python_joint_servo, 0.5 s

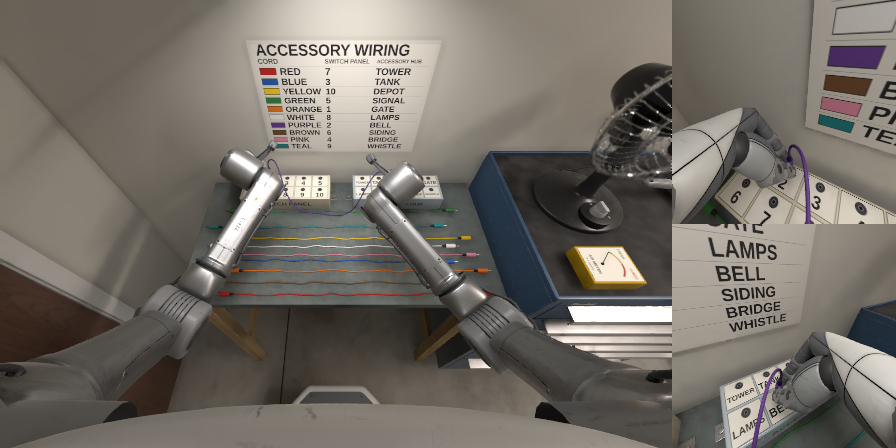R joints 25 12 -31 89 -13 -72 96, 718 -140 82, 36 35 -86, 69 -72 1, 0, tips 16 38 134, 17 61 136, 7 48 69, -11 46 61. L joints 27 12 -20 81 -8 -64 85, 766 210 80, 36 -35 -86, -70 -71 0, 0, tips 16 -38 135, 17 -61 136, 7 -49 68, -11 -47 60. Torso joints 855. Base. Head 0 54. Camera 127 0 703, 58 0 -81, 0 -100 0
right.servo_j([0.431, 0.209, -0.537, 1.550, -0.221, -1.259, 1.677])
right.gripper.move(0.000)
right.move_thumb(0.016, 0.038, 0.134)
right.move_index(0.017, 0.061, 0.136)
right.move_middle(0.007, 0.048, 0.069)
right.move_ring(-0.011, 0.046, 0.061)
left.servo_j([0.479, 0.211, -0.341, 1.408, -0.140, -1.119, 1.488])
left.gripper.move(0.000)
left.move_thumb(0.016, -0.038, 0.135)
left.move_index(0.017, -0.061, 0.136)
left.move_middle(0.007, -0.049, 0.068)
left.move_ring(-0.011, -0.047, 0.060)
torso.move(0.855)
base.move(0.000, 0.000, 0.000)
head.move(0.002, 0.949)

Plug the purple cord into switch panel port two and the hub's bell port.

right.servo_j([0.433, 0.208, -0.537, 1.545, -0.219, -1.258, 1.677])
right.move_thumb(0.021, 0.058, 0.127)
right.move_index(0.021, 0.041, 0.128)
right.move_middle(0.007, 0.048, 0.068)
right.move_ring(-0.011, 0.046, 0.060)
left.servo_j([0.479, 0.211, -0.342, 1.403, -0.139, -1.118, 1.488])
left.move_thumb(0.018, -0.061, 0.127)
left.move_index(0.021, -0.040, 0.127)
left.move_middle(0.007, -0.048, 0.068)
left.move_ring(-0.011, -0.046, 0.061)
head.move(0.004, 0.948)
